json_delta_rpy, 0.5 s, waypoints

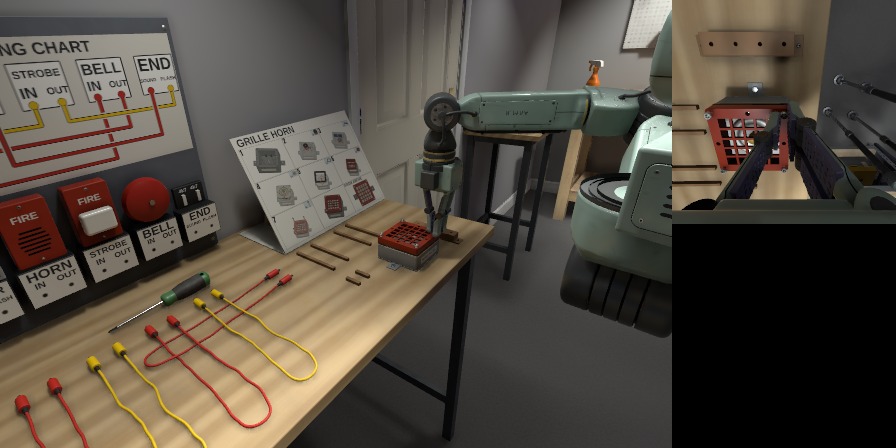R 601 -122 73, -1 0 -100, -98 -20 1, 8. Base. Camera 131 483 449, 73 -52 -44, -60 -80 -6

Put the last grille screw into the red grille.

{"arm": {"position": {"x": 4.4, "y": -0.8, "z": 0.0}, "rotation": {"roll": 0.0, "pitch": 0.0, "yaw": -45.0}, "grip": 0.00}, "base": {"forward": 0.1, "left": -0.3, "turn_left": 0.0}}
